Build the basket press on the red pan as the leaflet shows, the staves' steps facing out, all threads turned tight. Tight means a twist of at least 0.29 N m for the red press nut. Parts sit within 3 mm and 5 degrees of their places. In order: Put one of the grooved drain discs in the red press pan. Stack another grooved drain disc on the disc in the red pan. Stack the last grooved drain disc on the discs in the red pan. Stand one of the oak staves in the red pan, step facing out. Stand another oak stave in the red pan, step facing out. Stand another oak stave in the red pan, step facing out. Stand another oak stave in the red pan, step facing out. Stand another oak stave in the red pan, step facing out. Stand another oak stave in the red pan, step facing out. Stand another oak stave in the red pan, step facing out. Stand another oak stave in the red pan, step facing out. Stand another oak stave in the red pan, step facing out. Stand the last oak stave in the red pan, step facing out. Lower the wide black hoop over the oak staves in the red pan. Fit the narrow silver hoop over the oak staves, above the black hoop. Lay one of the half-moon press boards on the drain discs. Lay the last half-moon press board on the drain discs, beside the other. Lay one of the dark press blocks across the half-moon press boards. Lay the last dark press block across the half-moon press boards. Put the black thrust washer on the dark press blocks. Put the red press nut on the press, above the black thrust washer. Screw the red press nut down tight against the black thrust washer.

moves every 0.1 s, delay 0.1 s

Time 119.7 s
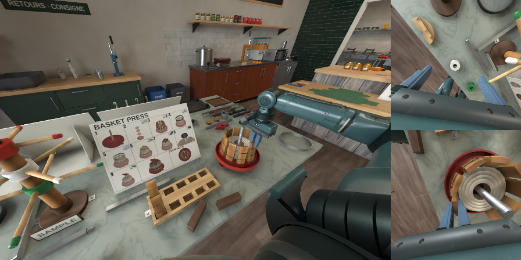C534 R567595361501600500448500586010e614544303 L376570243500600500528500596110e380535171

R500506500
R500505500
R500505500
R500505499500500500515
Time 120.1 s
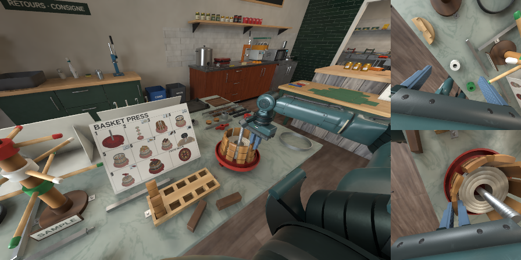C534 R567597361501600500448500586010e614544303 L376570243500600500528500596110e380535171

R500504500
R500502500
R500501500
hold
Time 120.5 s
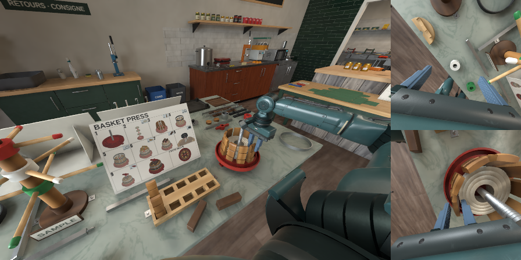C534 R567598361501600500448500586025e615544302 L376570243500600500528500596110e380535171

hold
hold
hold
R500498500
R500490500
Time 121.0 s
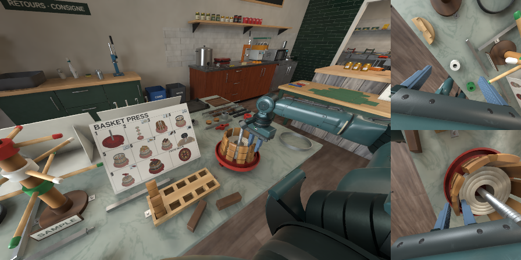C534 R567599361501600500448500586025e615544302 L376570243500600500528500596110e380535171

R498480499
R488475493
R475475486
R458481477
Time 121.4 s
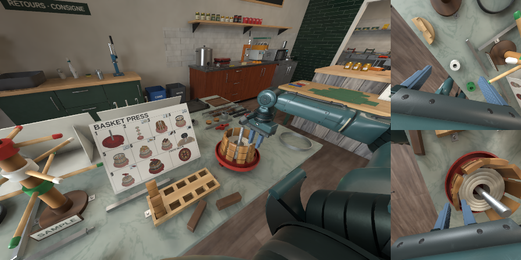C534 R565592359500600500449500586025e614543303 L376570243500600500528500596110e379535171

R446489470499500500504
R441496466
R441499466499501501500
R441501466
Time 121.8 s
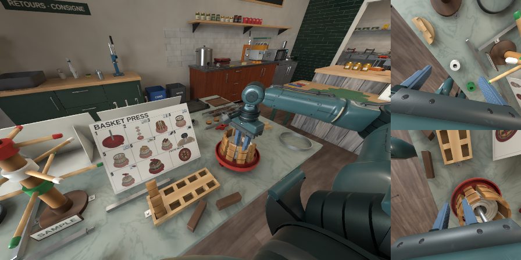C534 R544586348501600500448500586029e609536310 L376570243500600500528500596110e380535171

R440502466e460470531
R439503465e453468531
R439504465e445471530
R440505466e439476527
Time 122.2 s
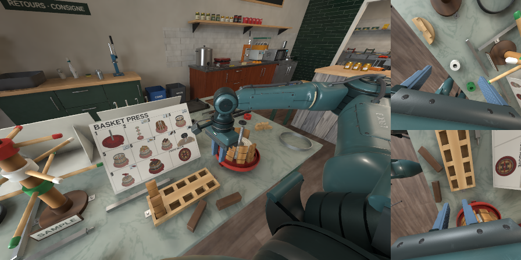C534 R519586334501600500449500586029e593523323 L376570243500600500528500596110e380535171

R440506467e434479522
R440508467
R441510467
R442514468
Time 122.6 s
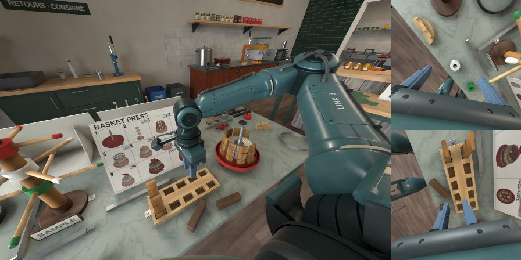C534 R494589319501600500449500586029e564514333 L376570243500600500528500596110e380535171

R447519471500501501500e433502501
R462525479e449507499
R479528489e470512500
R491525496e485513502
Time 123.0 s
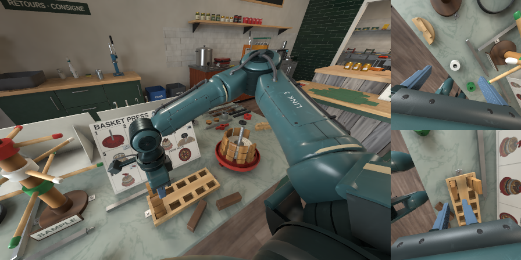C534 R473597307501600500450500586029e538515334 L376570243500600500528500596110e380535171

R497520500500500501470e493510502
R499512500
R500506500
R500502500
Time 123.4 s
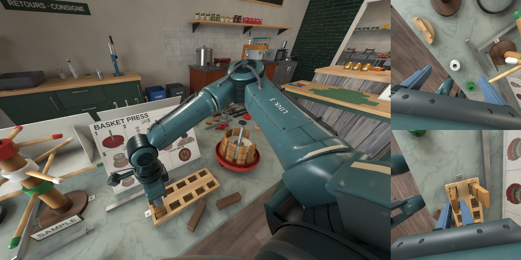C534 R470605306500600500450500586016e533520334 L376570243500600500528500596110e380535171

hold
hold
R500492501
R501481501
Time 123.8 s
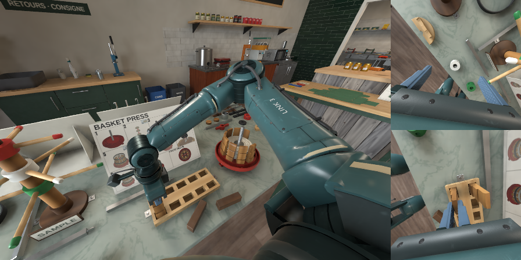C534 R470606306500600500450500586010e533520335 L376570243500600500528500596110e380535171

R504468503500499500500
R510462506500498500500
R525462516500495500500e540483498
R540467524500493500500e555488497
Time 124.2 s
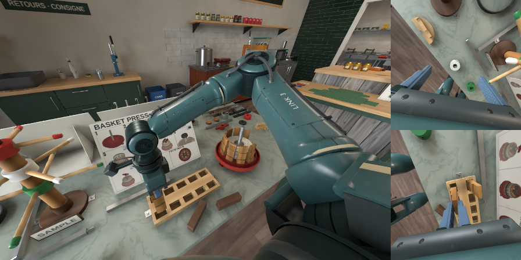C534 R472596307500600500449499586010e539515334 L376570243500600500528500596110e380535171

R548472529499492500500e564498496
R551475531499491499500e565504492
R552476532500491499500e563507487
R552477531501491499500e560511484
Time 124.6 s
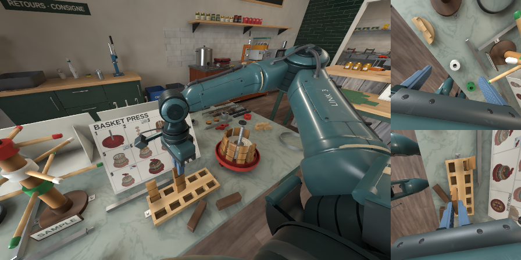C534 R489582317499600500440500580010e565513332 L376570243500600500528500596110e379535171

R552477532501490500500e554515481
R552476533500490499500e550516479
R552476532500491499500e543517478
R552476532500491499500
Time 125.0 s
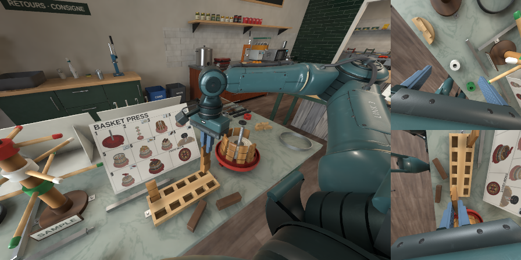C534 R514571332499600500428499570010e589518324 L376570243500600500528500596110e379535171

R552477533500491499500
R553477533500491499500
R553476533501491499500
R552476532501491499500
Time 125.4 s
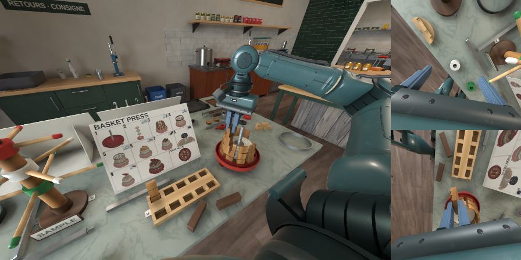C534 R536561345499600499420500560010e602526316 L376570243500600500528500596110e380535171

R546479529501492499500
R541482526500493499500e505499494
R538484525500493499500e504491493
R539490525501493499500e503493495
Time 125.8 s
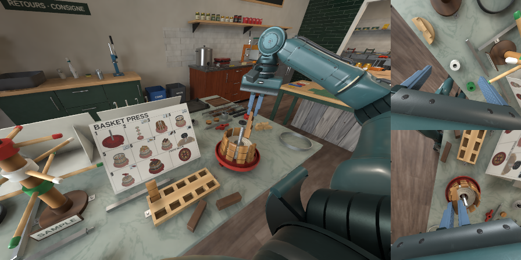C534 R556552357499600499413500549010e606529312 L376570243500600500528500596110e380535171

R537504523501494499500e505500494
R530529518500496499500e507515495
R521550513500497499500
R513562508500498499500
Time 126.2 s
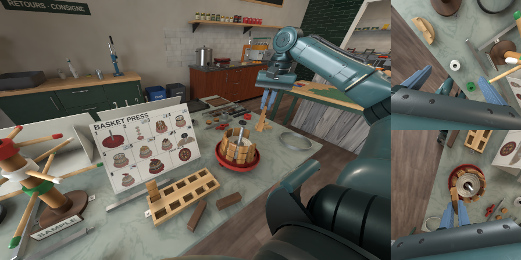C534 R570554366499600499409500542010e609530310 L376570243500600500528500596110e380535171

R507563504
R503559501501499500500
R502551500
R501537500
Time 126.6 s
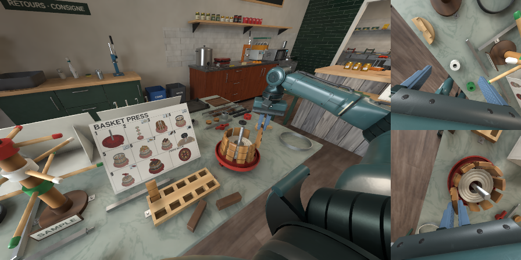C534 R574580369500600500408501540010e612539306 L376570243500600500528500596110e380535171

R500522500
R500510500
R500503500
hold
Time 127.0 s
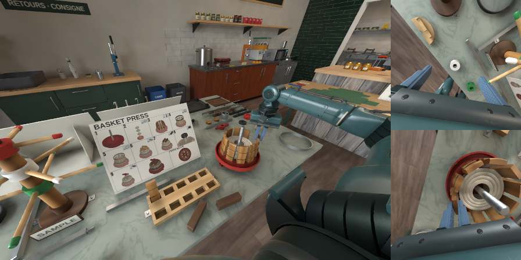C534 R574592369500600500408500539010e613542305 L376570243500600500528500596110e380535171

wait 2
R500500500
R500502502
R500503503
R499504502
R499505501
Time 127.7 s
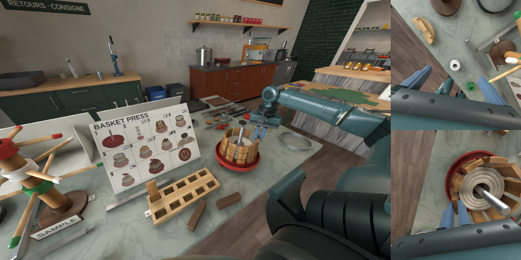C534 R574592369500600500408500539010e613541305 L376570243500600500528500596110e380535171

R500505500
R500505500
R500505500
R500505500
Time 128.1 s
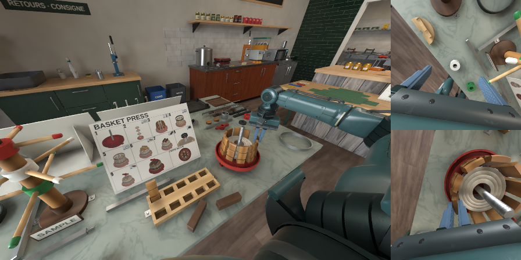C534 R574594370500600500408500539010e613541305 L376570243500600500528500596110e380535171

R500505500
R500505500
R500505500
R500504500500500500515
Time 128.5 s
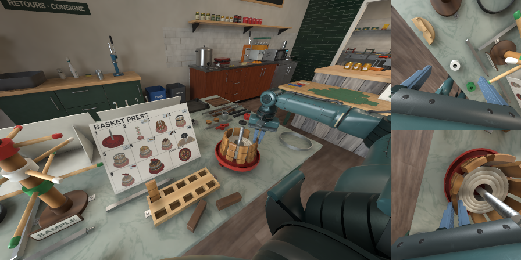C534 R574597370500600500408500539010e613541305 L376570243500600500528500596110e380535171

hold
R500501500
hold
hold
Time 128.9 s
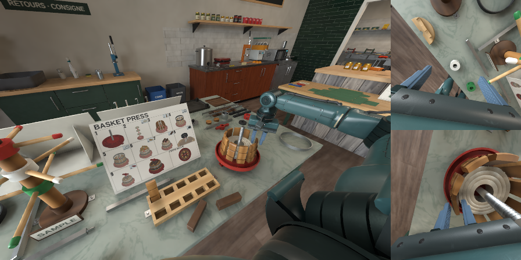C534 R574598370500600500408500539025e613541305 L376570243500600500528500596110e380535171

hold
R500490500
R498479499500501500500
R488475494500502500500
R475476489500504500500
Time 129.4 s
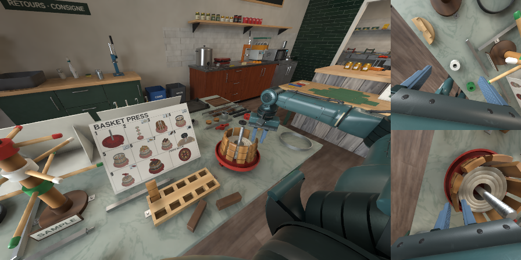C534 R574594370500600500408500540025e613541305 L376570243500600500528500596110e380535171

R458482482500507500500
R445490476500509500504
R439496472499510500500
R439499472499510500500
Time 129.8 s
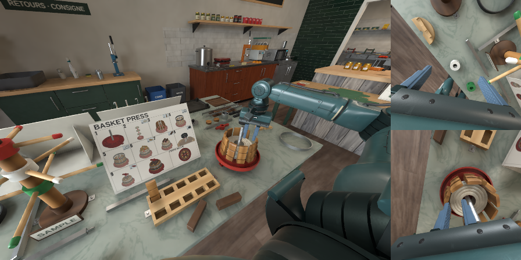C534 R561587364500600501412500547026e610537309 L376570243500600500528500596110e379535171

R438501472500510501500
R438502472500510501500
R439502473500510501500e462476527
R438503473499510501500e456475527
